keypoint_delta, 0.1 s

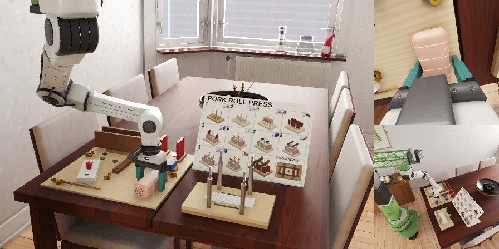R -112 666 1253, 0 100 1, 89 0 -45, 76. Base. Camera 694, 1 33 94, 100 -2 0

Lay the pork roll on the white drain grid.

R500500500527501487473500513
